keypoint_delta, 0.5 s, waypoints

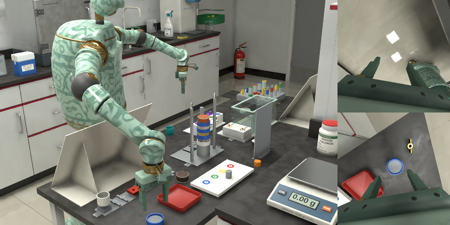R -66 723 1105, -1 100 1, -83 0 -55, 72. L 69 726 2347, 1 100 0, -3 0 -100, 73. Base. Camera 794, -1 35 94, 100 3 0

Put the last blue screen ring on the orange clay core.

R496508494500500498500500498 L500500500 B500500500
